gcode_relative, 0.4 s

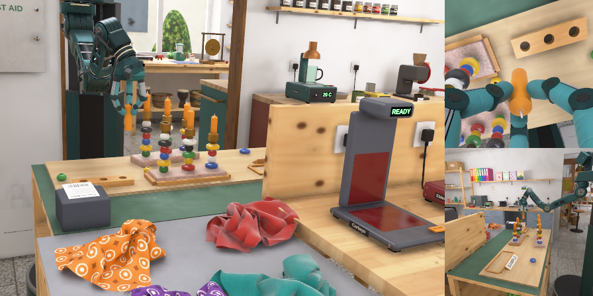R 538 318 247, 0 0 -100, -30 -96 0, 16, tips 0 -15 152, 15 9 152, -13 8 152. Base. Camera 1950 678 525, -97 -5 -26, -7 100 6

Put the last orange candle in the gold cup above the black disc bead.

G91 G1 X-38.7 Y66.4 Z34.9 A-0.1 B0.0 C3.3 S1.4
